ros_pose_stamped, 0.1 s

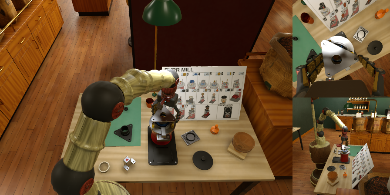R 278 -500 226, -1 0 -100, -85 -53 1, 116. Base. Camera -230 -119 1084, 59 -31 -75, -47 -88 -1
pose: {position: {x: 0.2783, y: -0.5002, z: 0.2256}, orientation: {x: 0.876, y: -0.482, z: -0.003, w: 0.002}}
gripper: {position: 0.1161}
base: {forward: 0.0000, left: 0.0000, turn_left: 0.000}

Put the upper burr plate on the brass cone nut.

pose: {position: {x: 0.2786, y: -0.5005, z: 0.2217}, orientation: {x: 0.876, y: -0.482, z: -0.002, w: 0.001}}
gripper: {position: 0.1050}
